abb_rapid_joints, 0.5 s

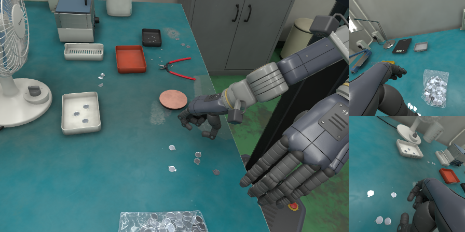R joints -95 61 134 110 -81 -45 73, 294 -238 74, 7 0 -100, 5 -100 0, 15, tips 17 25 106, 17 68 108, 6 43 74, -10 40 66, -21 39 60. L joints -32 30 -2 105 -1 -92 24, 464 -62 282, -1 -24 -97, -97 24 -5, 96, tips 15 12 123, 21 -106 124, 4 -106 125, -13 -107 122, -28 -104 102. Torso joints 651. Camera 769 -97 614, -65 -29 -71, -50 86 11
T_ROB_R: MoveAbsJ [-94.7,60.6,133.7,109.9,-80.6,-44.6,73.1], vmax, fine, tool0;
T_ROB_R: g_MoveTo 15.2;
T_ROB_R: Set_thumb [16.9,25.5,106.3];
T_ROB_R: Set_index [17.1,68.0,107.9];
T_ROB_R: Set_middle [6.3,43.4,74.4];
T_ROB_R: Set_ring [-10.0,40.1,65.8];
T_ROB_R: Set_little [-21.1,38.9,59.6];
T_ROB_L: MoveAbsJ [-31.7,29.6,-1.9,104.7,-1.5,-92.4,23.6], vmax, fine, tool0;
T_ROB_L: g_MoveTo 96.0;
T_ROB_L: Set_thumb [15.0,11.9,123.1];
T_ROB_L: Set_index [21.1,-105.6,124.2];
T_ROB_L: Set_middle [4.0,-106.2,125.3];
T_ROB_L: Set_ring [-12.6,-106.9,121.5];
T_ROB_L: Set_little [-28.2,-104.4,102.2];
Set_torso [651.2];

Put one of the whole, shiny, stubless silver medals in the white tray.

T_ROB_R: MoveAbsJ [-95.6,57.2,134.8,99.9,-85.9,-43.6,78.7], vmax, fine, tool0;
T_ROB_R: g_MoveTo 15.4;
T_ROB_R: Set_thumb [17.0,25.4,106.3];
T_ROB_R: Set_index [16.4,68.2,108.0];
T_ROB_R: Set_middle [6.3,43.7,74.8];
T_ROB_R: Set_little [-21.5,38.8,59.1];
T_ROB_L: MoveAbsJ [-31.7,29.7,-1.9,104.7,-1.5,-92.5,23.6], vmax, fine, tool0;
